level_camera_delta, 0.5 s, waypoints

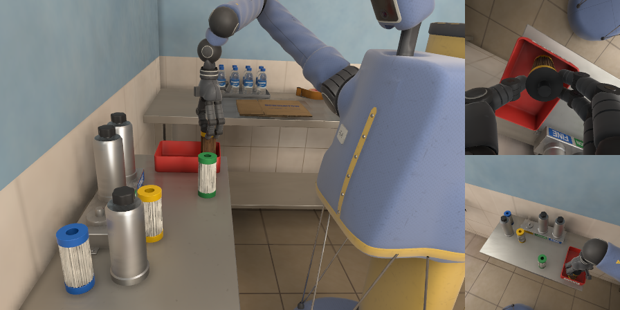R -66 382 1124, 0 100 0, 47 0 -88, 44, tips 0 -33 176, 15 33 177, -15 33 178. Base. Camera 511, 2 39 92, 100 -5 0

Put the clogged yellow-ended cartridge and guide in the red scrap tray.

R500482500500501500508t500495500i500505500m500505500 B500501501
